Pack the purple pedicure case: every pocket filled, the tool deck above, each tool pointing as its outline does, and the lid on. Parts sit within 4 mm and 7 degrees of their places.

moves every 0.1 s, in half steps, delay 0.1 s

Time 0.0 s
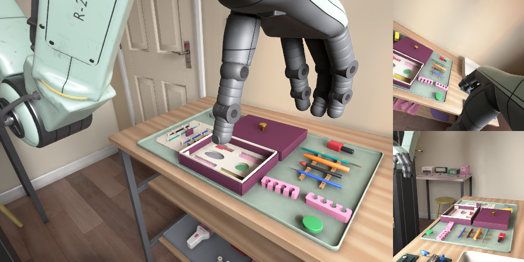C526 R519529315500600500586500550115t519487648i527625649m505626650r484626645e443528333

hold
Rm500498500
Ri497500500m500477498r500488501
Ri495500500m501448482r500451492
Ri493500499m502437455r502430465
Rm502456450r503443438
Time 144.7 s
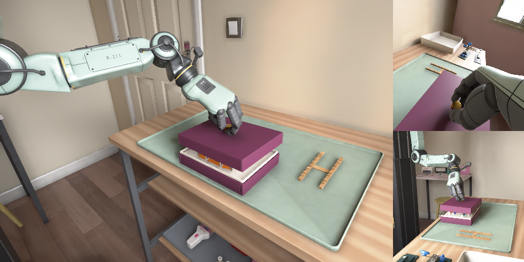C526 R516574401524594524571500429014t520539648i531572650m507571650r487551567e399518370

R500510500
R500502500
hold
hold
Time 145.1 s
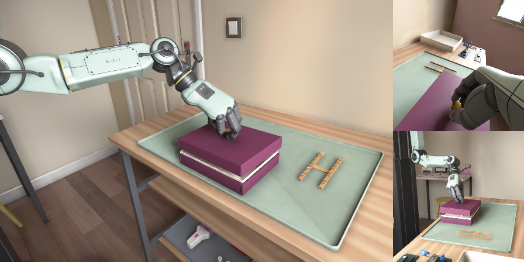C526 R516576401524594524570500429014t520539648i531572650m507571650r487551567e399518370

R504502500502498504500
R511504499503498507500
R514506498504498509500
R513506498503496507500
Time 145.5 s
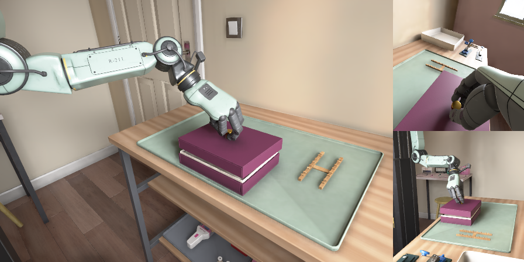C526 R516577401521594525571503430014t520539648i531572650m507571650r487551567e401518371

R506506499503496505500
R499508498
R494504501
R489500501
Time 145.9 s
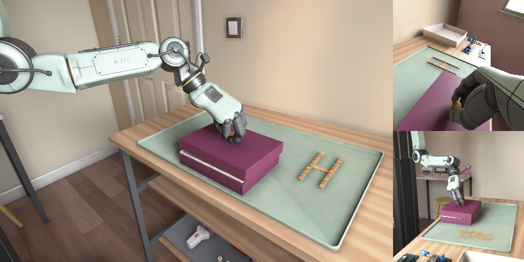C526 R518579400516595527572507431014t520539648i531572650m507571650r487551567e403518371

R488500499
R488502499
R491502500499500498500
R496504500500500496500
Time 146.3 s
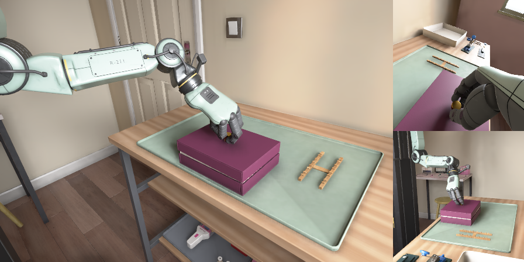C526 R515579400517595527572507431014t520539648i531572650m507571650r487551567e401518371

R496508500499500494500
R497508499499500494500
R502508499t501519494i498489496m500491496
R504506500
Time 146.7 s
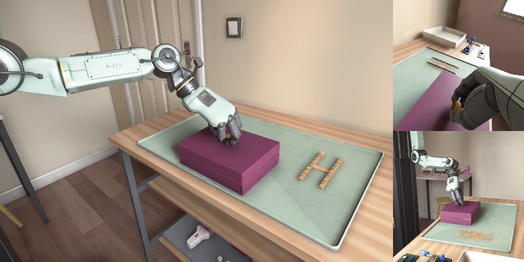C526 R515581400521594527573504431014t520539648i531572650m507571650r487551567e399518370

hold
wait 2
R500502500t500510497i499495498m500496498
Rt500499500i500499500m500499500
Ri500501500m500501500
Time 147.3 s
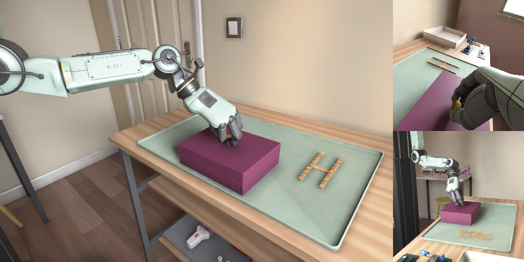C526 R516581400521594527573504431015t520538648i531573650m508571650r487551567e400518370

hold
R500502500t500500499i500501500m500501500
Rt500499500i500501500m500502500
Rt500496500i500505500m500506500r500500501
Rt500492500i499509499m500512500r500498506
Rt500495500i500506500m500512500r500499506
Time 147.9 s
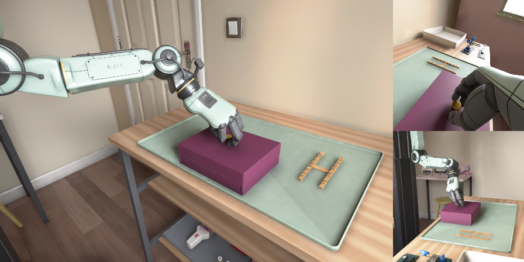C526 R516582400521594527573504431020t520535648i531576650m508573649r487552568e400518370

Rt500498500i500503500m501510501r500499506
Rr500499506
Rt500501500r500498505
Rm500502501r500499504
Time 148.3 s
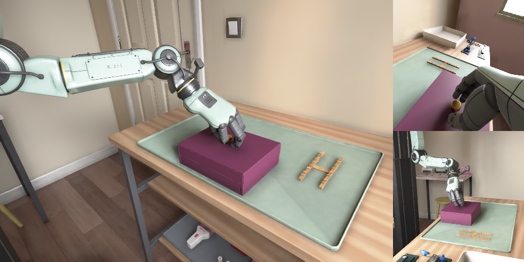C526 R516581400521594527573504431034t519530648i531582650m508585649r487549577e400518370

Rm500500501
hold
R500494500t500495500i500505500m500505501
R500482500t500491500i500509500m500510500
R501462502t500489500i500511500m500510500
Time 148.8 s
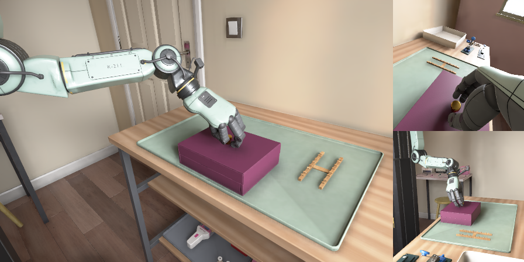C526 R516581400521594527573504431034t520531648i531582650m508585650r487548580e400518370

R498444501t500489500i500511500m500508499
R498426501496502497500t500489500i500510500m500507500
R496412500491502495500t500488500i500511500m500509500
R487400502488502493500t500491500i500508500m500508500
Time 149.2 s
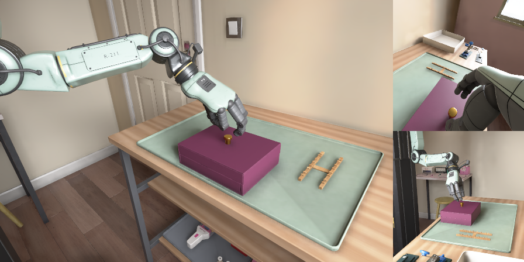C526 R515569400522594526572502431063t519516648i531597650m509598650r487548580e399518370

R478398500485502492500
R463416496486502493500
R446448488487502495500
R439480484488502494500
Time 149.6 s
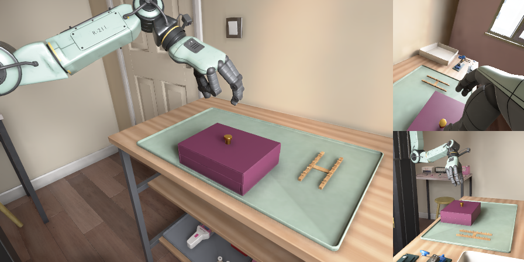C526 R512550400527595517571492430079t519507649i531605650m509606650r487548580e396518369

R447504487494502496500
R465518492496500497500
R483520497497500499500
R493516499
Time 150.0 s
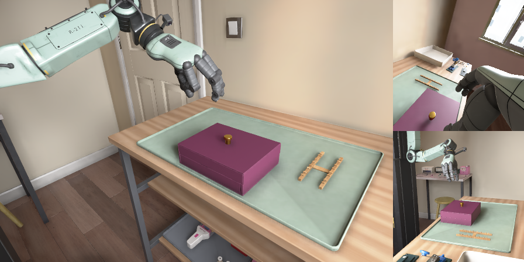C526 R500546396531595510569485430079t519507649i531605650m509606650r487548580e387518363

R498508501
hold
hold
hold
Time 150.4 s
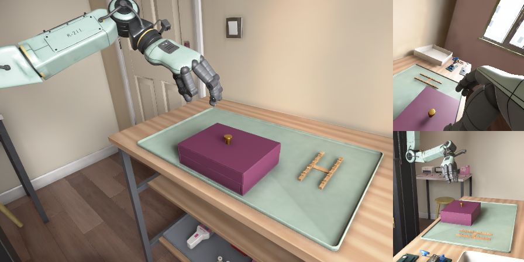C526 R499549396531595509569484430079t519507649i531605650m509606650r487548580e386518363

hold
hold
hold
hold
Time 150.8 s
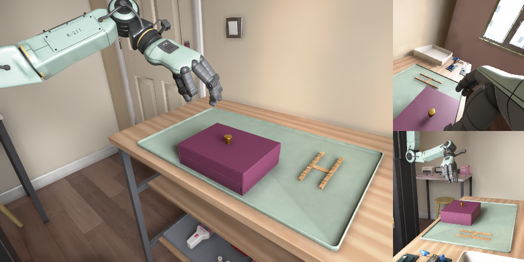C526 R499549396531595509569484430079t519507649i531605650m509606650r487548580e386518363

hold
hold
hold
hold
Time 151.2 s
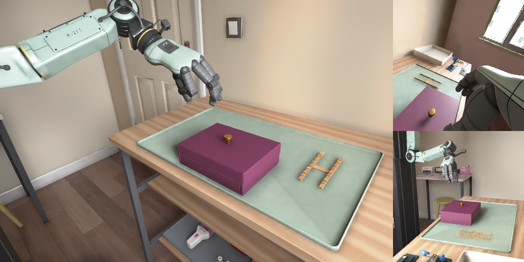C526 R498549396531595509569484430079t519507649i531605650m509606650r487548580e386518363

done
